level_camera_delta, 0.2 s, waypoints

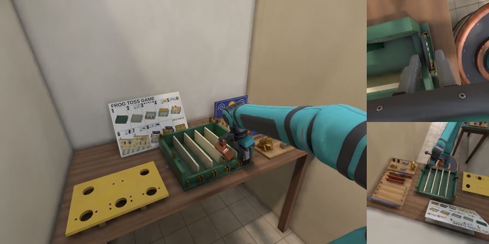R 249 483 632, 28 95 11, 41 -1 -91, 24. Base. Camera 1354, -2 43 90, 100 6 0

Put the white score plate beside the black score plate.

R506463509500500501500 B500500500
